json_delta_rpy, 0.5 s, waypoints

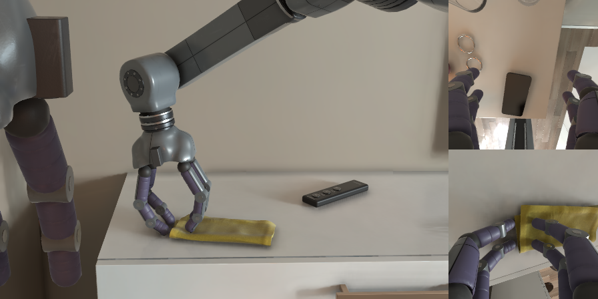R 545 -723 23, -19 3 -98, -97 18 19, 29, tips 22 -24 176, 22 25 176, -22 25 176, -22 -25 176. L 617 -13 276, 0 0 -100, 0 -100 0, 151, tips 22 88 176, 22 -88 176, -22 -88 176, -22 88 176. Camera 513 211 444, -5 -95 -29, -100 5 1

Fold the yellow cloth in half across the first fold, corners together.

{"right": {"position": {"x": -7.7, "y": 1.4, "z": -4.3}, "rotation": {"roll": 0.4, "pitch": 1.1, "yaw": -0.1}, "grip": 0.09, "thumb": {"thumb_x": -0.1, "thumb_y": 7.9, "thumb_z": -0.2}, "index": {"index_x": 0.0, "index_y": -9.1, "index_z": 0.0}, "middle": {"middle_x": 0.0, "middle_y": -9.3, "middle_z": 0.0}, "ring": {"ring_x": 0.0, "ring_y": 7.4, "ring_z": -0.1}}, "left": {"position": {"x": 0.1, "y": -0.7, "z": 0.0}}}
